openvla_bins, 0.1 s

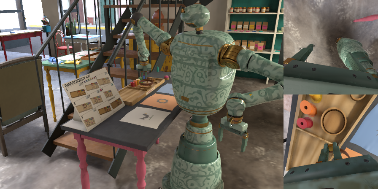R 18 -125 2007, 2 94 35, 97 -10 22, 15. L 422 232 1168, 2 94 35, -61 -26 75, 110. Base. Camera 1520, -2 -94 -35

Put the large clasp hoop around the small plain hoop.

130 125 137 128 140 132 22 128 128 128 128 128 128 255 128 128 128
